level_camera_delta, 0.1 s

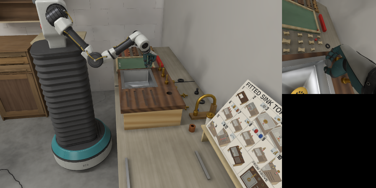R 53 584 1307, -1 100 0, 53 0 85, 22, tips 14 28 124, 24 66 125, 6 65 125, -10 42 56, -22 42 51. Base. Camera 786, 0 54 84, 100 -1 0

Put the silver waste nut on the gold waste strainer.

R500500500500500500485t501515496i499493498m499493497r500499500l500500500 B483473499
